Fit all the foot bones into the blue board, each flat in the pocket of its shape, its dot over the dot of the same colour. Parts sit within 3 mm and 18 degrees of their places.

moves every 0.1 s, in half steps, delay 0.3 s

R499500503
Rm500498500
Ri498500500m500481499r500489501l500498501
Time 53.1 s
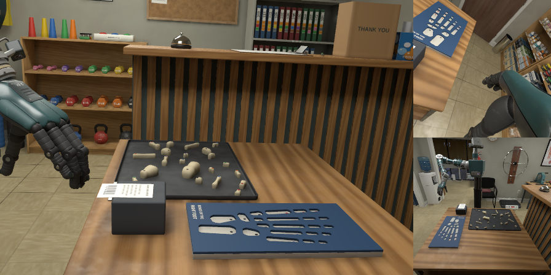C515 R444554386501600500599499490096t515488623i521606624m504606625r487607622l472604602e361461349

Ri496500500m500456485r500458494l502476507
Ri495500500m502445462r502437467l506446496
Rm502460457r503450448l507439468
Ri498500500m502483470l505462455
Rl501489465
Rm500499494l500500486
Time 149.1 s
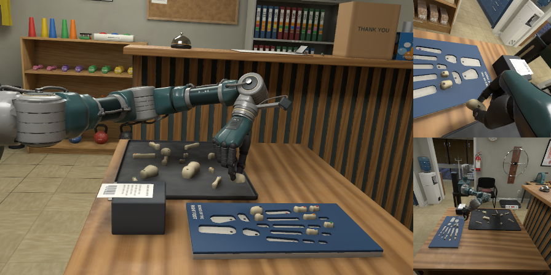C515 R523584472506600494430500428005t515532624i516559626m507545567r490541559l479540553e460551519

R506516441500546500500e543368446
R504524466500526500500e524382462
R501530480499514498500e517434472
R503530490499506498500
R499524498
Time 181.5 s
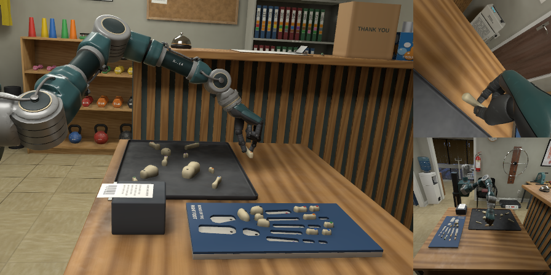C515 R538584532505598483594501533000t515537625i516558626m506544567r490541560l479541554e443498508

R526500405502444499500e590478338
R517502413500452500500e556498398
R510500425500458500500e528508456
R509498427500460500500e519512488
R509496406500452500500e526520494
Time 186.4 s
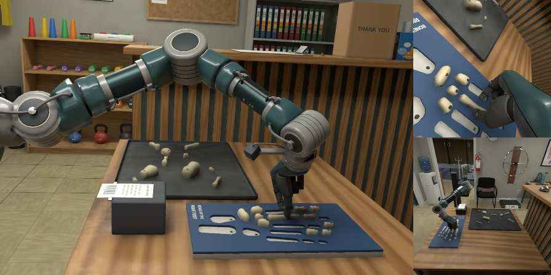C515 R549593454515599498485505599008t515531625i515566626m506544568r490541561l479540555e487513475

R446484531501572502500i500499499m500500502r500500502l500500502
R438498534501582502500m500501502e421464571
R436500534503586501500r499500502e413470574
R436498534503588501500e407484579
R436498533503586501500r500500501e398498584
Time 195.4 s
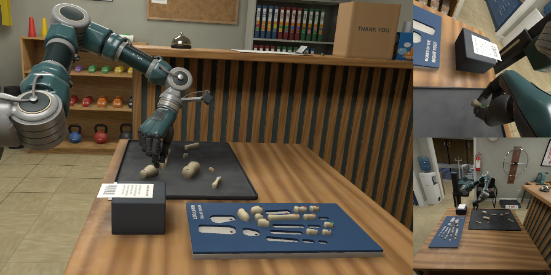C515 R477584492499600501470500405000t515537624i516558625m507544567r490541559l478541554e407502517

R574498459501412497500e503512507
R572498460500414496500e515506505
R571498458498416496500e533486495
R568498460498420496500e554460474
R557498464498434496500e561448458
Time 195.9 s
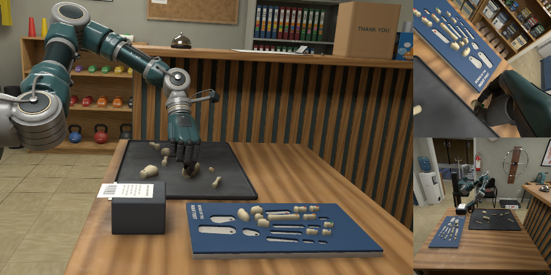C515 R496585482498600501547502412000t515537624i516558625m507544567r490541559l478541554e409502516

R540496471498450496500e556448451
R523496482501470497500e536466466
R509498490501486497500e520486485
Re507498497
R499498498
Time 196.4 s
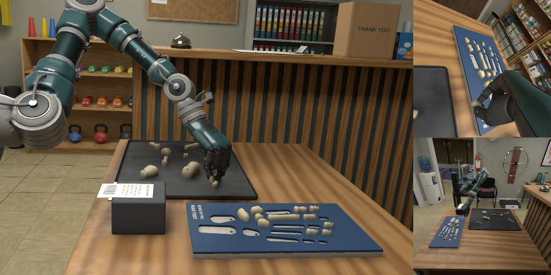C515 R509585475499600500585501447000t515537624i516558625m507544567r490541559l478541554e422490507

hold
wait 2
R500498500
R507496506
R523496521500498500500
R540498535
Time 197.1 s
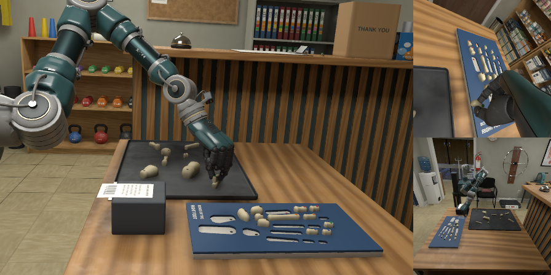C515 R510584475500600500586500449000t515537624i516558625m507544567r490541559l478541554e423490506

R562500552500494500500e537534526
R578500564500490500500e548536522
R582500564500486500500e553540519
R580498558500484500500e554542517
R577496551500480500500e558528505
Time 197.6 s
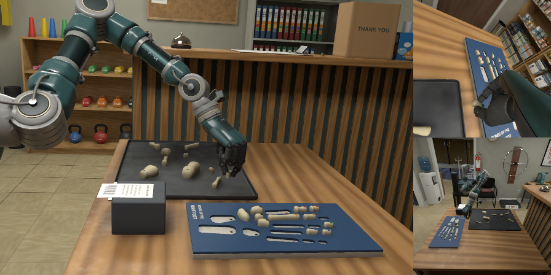C515 R523584486499600500588501453000t515537624i516558625m507544567r490541559l478541554e429496511

R573498542499476498500e563514490
R569498532499474498500e564502476
R564498524500470500500
R558498515498466501500
R552498507497464499500e561492458
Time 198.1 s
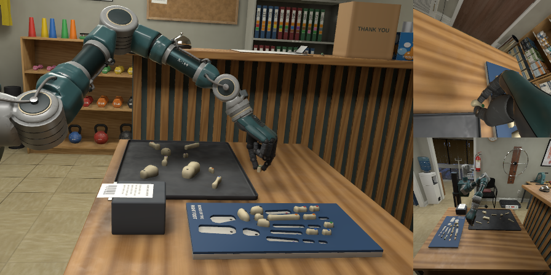C515 R545584500499600498596501472000t515537624i516558625m507544567r490541559l478541554e443502511

R548498496499462498500e562484445
R545498488499458498500e565478431
R539498478497454499500e564476418
R533498469497452499500e563480412
R529498460497448499500e563480399
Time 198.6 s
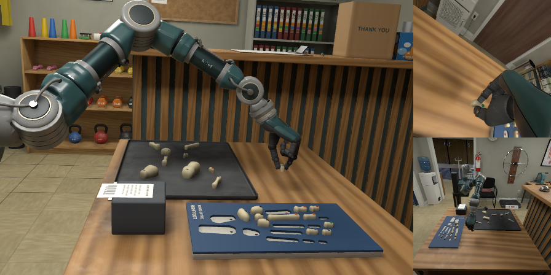C515 R557584501499600496600501503000t515537624i516558625m507544567r490541559l478541554e459498498

R524498452497444499500e560486392
R519500440497442499500e554496389
R514500434497438497500e546508412
R509500425497434497500e538522450
R506498418498432494500e537536479
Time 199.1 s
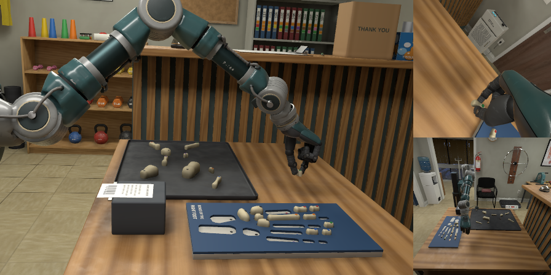C515 R565584490502600494588501548000t515537624i516558625m507544567r490541559l478541554e473492472

R500498409498428494500e543548489
R496498400498424494500e549560489
R491498392498424494500e557576486
R488502390498426496500e559592480
R485512405498436496500e557598481
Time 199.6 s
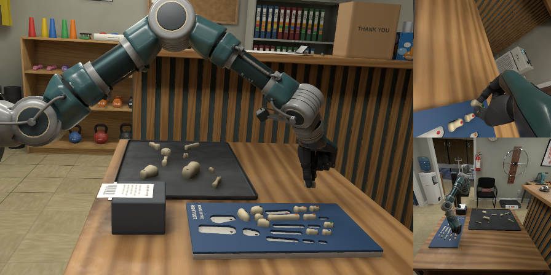C515 R567584468510599496543500590000t515537624i516558625m507544567r490541559l478541554e483500464

R486526428497450499500e548598485
R489534457497470499500e533578491
R492536480498484501500e523562497
R493530494e513542501
R496524500e509530501
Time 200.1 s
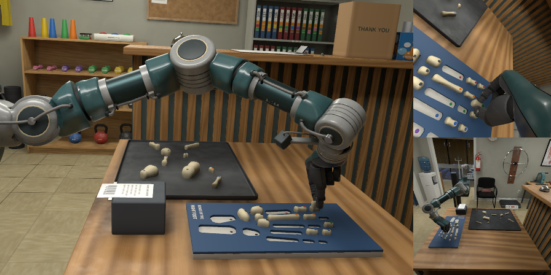C515 R565589447514599501494500600000t515537624i516558625m507544567r490541559l478541554e495521461

Re506520500
R497504499
hold
hold
hold
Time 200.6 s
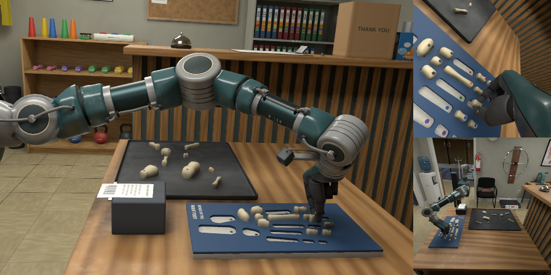C515 R564594446514599501492500600000t515537624i516558625m507544567r490541559l478541554e496526462

hold
R497498503
R496498506
hold
R496498502
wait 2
R499508503
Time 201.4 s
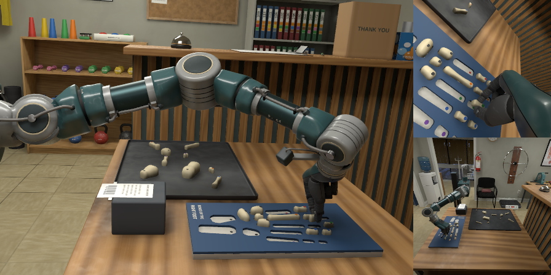C515 R564594447514599501492500600000t515537624i516558625m507544567r490541559l478541554e496526462

R499516503
R499518503e507526501
R496512502e508526503
R494506500e504520505
R492502501t501505499i501495499e503514503
Rt500502500i500498500e503514503
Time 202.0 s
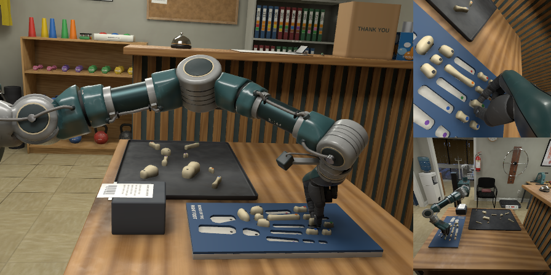C515 R565597447514599501492500600000t515537624i516558625m507544567r490541559l478541554e497529463

R496500502t500499500i500501500
Rt500499500
Rt500498499i500502499e506518498
Rt500498500i499502500
hold
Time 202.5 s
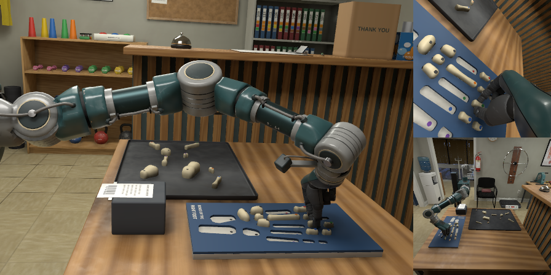C515 R564597447514599501492500600001t515536625i516559626m507544567r490541559l478541554e497530464

R498500501t500498500i500501500m500500502r500500502l500500502
Rt500498500m500499503
Rl500499502
Rm500500502r500499501
R496494500r500499501
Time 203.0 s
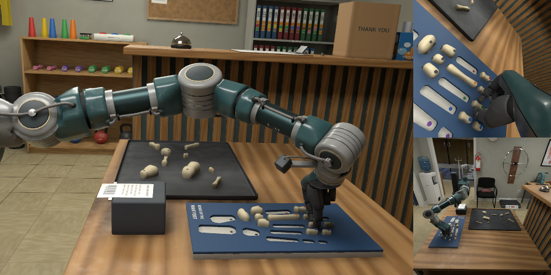C515 R564597447514599501492500600004t515533624i516561625m507544568r490541560l478541555e497531464

R496486500
R497474503m500500501r500500502l501500501
R494462507m500500502l501500502
R485452521500496500500t500498500i499502500r500500502
R470446542500494500500m499500502r500500502l500500502
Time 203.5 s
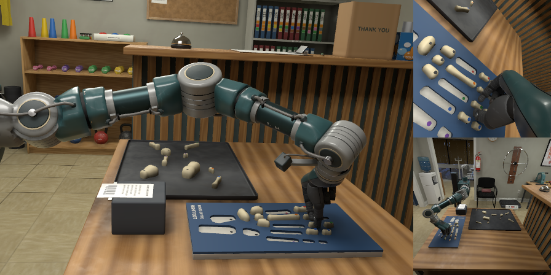C515 R564595447514599501492500600006t515532624i516562625m507544570r490540562l478540557e496531465

R451452572501490502500m499500502r500500502
R434472598500486504500
R424492617498482505500m500500501e445448578
R419500626498482505500m500500501e437452579
R416500629500482504500e434462576
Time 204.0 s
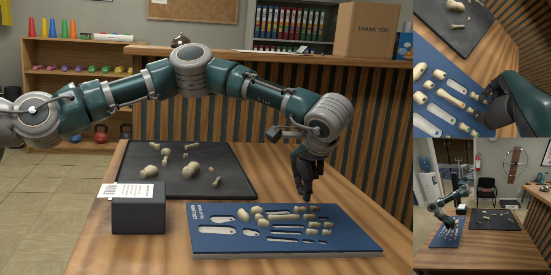C515 R555584461513599502485500599008t514530624i515563625m506544573r490540566l478539559e489518477

R416500627500482504500e432472571
R416498627500480504500e429478565
R417498626500480506500e430484561
R417498626500482504500e430490556
R417500626498482505500e430494552
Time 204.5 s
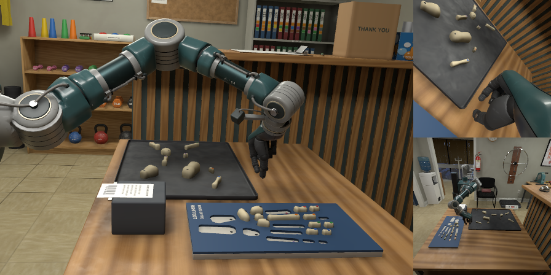C515 R533584494509600503469500595008t514530624i515564625m506543574r490541566l478540559e469508497

R417498624498482505500
R417498624500482504500
R417498624500482504500
R417498626500482504500e442510532
R418500624500482504500e450514527
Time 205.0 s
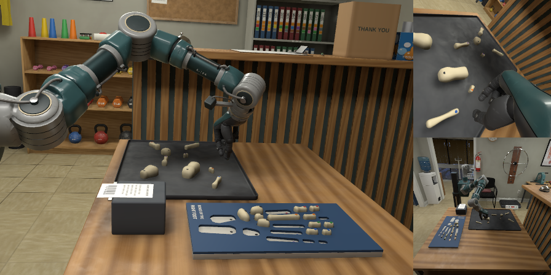C515 R512584527505600502453501588008t514530624i515564625m506543574r490541566l478540559e449506511

R421498618500482504500e457520526
R430508604499484503500e467528526
R443524583501488502500e481532523
R463536554501492502500e494532517
R481536527
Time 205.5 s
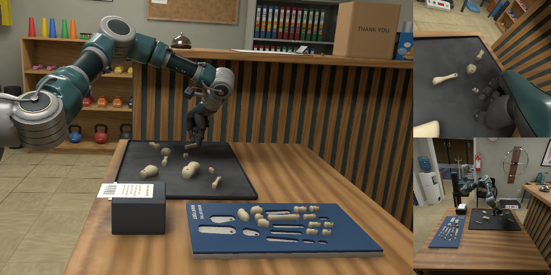C515 R489586561501600500439501579008t514530624i515564625m506543574r490541566l478540559e435510519

R493532509
R498524501
R498516496
hold
hold
